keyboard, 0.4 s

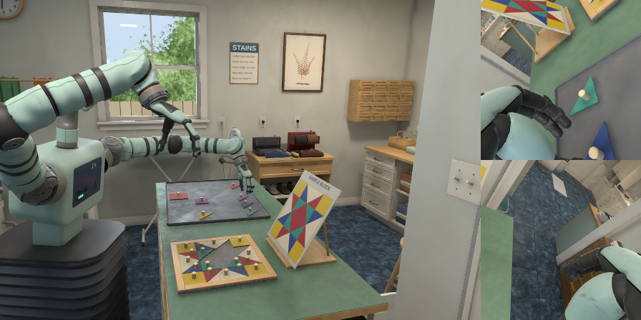R -141 160 777, 0 100 0, 91 0 -41, 81, tips 13 -10 103, 18 89 104, 3 90 105. L 28 480 1448, 0 100 0, -59 0 81, 33, tips 13 -17 104, 20 -62 105, 5 -62 105. Base. Camera 1447, 0 23 97, 100 -1 0

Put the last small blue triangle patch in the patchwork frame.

L> d1 f6 s1 x1 thumb 0 -2 0 index -1 2 -1 middle 0 2 0
